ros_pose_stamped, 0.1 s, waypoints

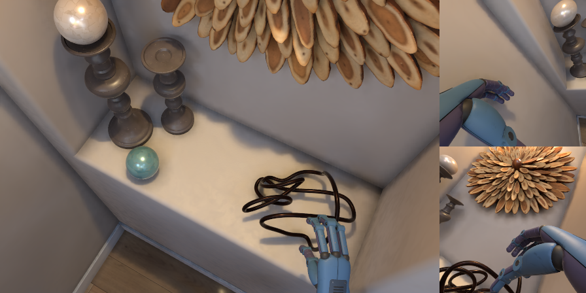R 413 -713 192, 81 -10 -58, 51 -37 78, 61, tips 15 3 143, 23 79 142, 6 79 142, -10 80 137. L 633 -18 515, 0 0 -100, -100 0 0, 116, tips 15 27 139, 23 -111 142, 6 -111 142, -11 -111 137. Camera 271 -491 1045, 42 -11 -90, -28 -96 -2
right_pose: {position: {x: 0.4128, y: -0.7133, z: 0.1916}, orientation: {x: 0.748, y: 0.481, z: 0.351, w: 0.292}}
right_gripper: {position: 0.0610}
right_thumb: {thumb_x: 0.0151, thumb_y: 0.0031, thumb_z: 0.1434}
right_index: {index_x: 0.0229, index_y: 0.0788, index_z: 0.1423}
right_middle: {middle_x: 0.0059, middle_y: 0.0794, middle_z: 0.1420}
right_ring: {ring_x: -0.0104, ring_y: 0.0800, ring_z: 0.1374}
left_pose: {position: {x: 0.6330, y: -0.0176, z: 0.5149}, orientation: {x: 0.707, y: -0.707, z: -0.001, w: 0.000}}
left_gripper: {position: 0.1162}
left_thumb: {thumb_x: 0.0151, thumb_y: 0.0268, thumb_z: 0.1388}
left_index: {index_x: 0.0231, index_y: -0.1109, index_z: 0.1421}
left_middle: {middle_x: 0.0060, middle_y: -0.1108, middle_z: 0.1421}
left_ring: {ring_x: -0.0105, ring_y: -0.1115, ring_z: 0.1375}

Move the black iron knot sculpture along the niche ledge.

right_pose: {position: {x: 0.4102, y: -0.7224, z: 0.1791}, orientation: {x: 0.754, y: 0.460, z: 0.356, w: 0.304}}
right_gripper: {position: 0.0607}
right_thumb: {thumb_x: 0.0151, thumb_y: 0.0034, thumb_z: 0.1435}
right_index: {index_x: 0.0229, index_y: 0.0789, index_z: 0.1423}
right_middle: {middle_x: 0.0060, middle_y: 0.0789, middle_z: 0.1421}
right_ring: {ring_x: -0.0104, ring_y: 0.0792, ring_z: 0.1374}
left_pose: {position: {x: 0.6335, y: -0.0182, z: 0.5146}, orientation: {x: 0.707, y: -0.707, z: 0.000, w: 0.000}}
